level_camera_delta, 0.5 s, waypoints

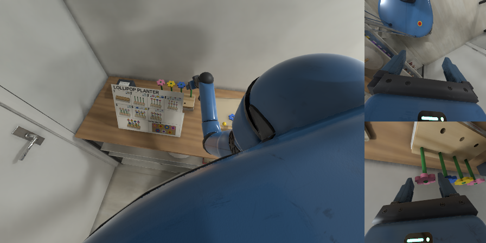R 68 693 663, -22 79 57, -93 0 -36, 62. L -238 751 -103, 0 100 0, -82 0 -58, 94. Base. Camera 864, 0 87 50, 100 0 0

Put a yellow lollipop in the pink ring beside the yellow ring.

R525462472496517499500 L500500500 B500500500
